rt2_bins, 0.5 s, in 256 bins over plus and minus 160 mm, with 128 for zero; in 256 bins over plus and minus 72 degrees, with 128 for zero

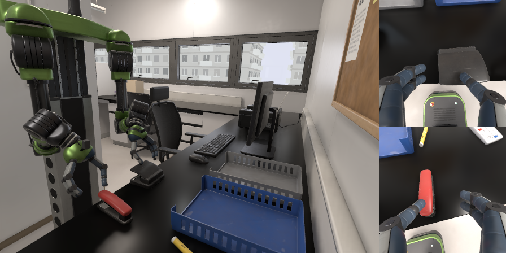R 482 -314 949, 59 -15 -79, -16 -99 7, 66, tips 0 -43 146, 12 41 146, -12 41 146. L 460 -13 934, 51 0 -86, -12 -99 -7, 66, tips 0 42 146, 12 -41 146, -12 -41 146. Camera 996 -673 1291, -44 87 -24, 89 46 4

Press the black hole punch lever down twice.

0 160 141 123 132 124 130 120 128 128 128 128 128 128 128 128 128 128 128 122 128 128 128 121 128 126 127 128 128 128 128 128 128
